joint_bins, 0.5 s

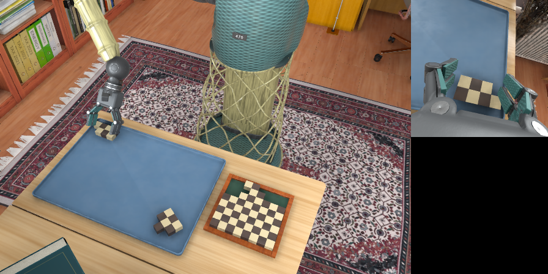R joints 132 54 18 127 31 42 103, 694 -363 56, 64 -4 -76, -5 -100 1, 93. Torso joints 633. Camera 1443 337 1057, -63 -24 -74, -37 93 2

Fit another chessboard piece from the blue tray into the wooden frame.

124 128 130 126 125 128 130 210 127
